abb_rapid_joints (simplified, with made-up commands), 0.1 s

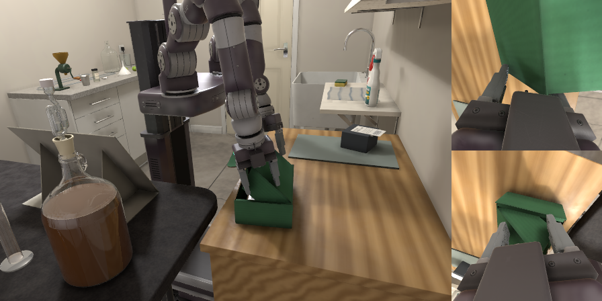R joints 38 49 2 113 41 18 -17, 393 -389 132, 16 13 -98, -85 -49 -20, 68. L joints -52 52 5 105 84 -5 -134, 364 -162 121, 27 -18 -95, -94 16 -30, 63. Torso joints 781. Base. Camera 578 -1034 519, -37 84 -40, 92 38 -5
T_ROB_R: MoveAbsJ [37.5,48.9,1.7,113.1,41.3,17.6,-17.5], v10, fine, tool0;
T_ROB_R: g_MoveTo 68.4;
T_ROB_L: MoveAbsJ [-51.7,51.8,5.1,105.3,84.1,-5.5,-134.2], v10, fine, tool0;
T_ROB_L: g_MoveTo 62.9;
Set_torso [780.8];
Set_base [0.0,0.0,0.0];

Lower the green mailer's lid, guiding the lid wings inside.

T_ROB_R: MoveAbsJ [37.4,48.9,1.7,113.2,41.0,17.5,-17.1], v10, fine, tool0;
T_ROB_R: g_MoveTo 78.0;
T_ROB_L: MoveAbsJ [-54.0,61.5,-9.9,108.2,114.2,-13.6,-162.6], v600, fine, tool0;
T_ROB_L: g_MoveTo 62.8;
Set_base [0.0,0.1,0.0];
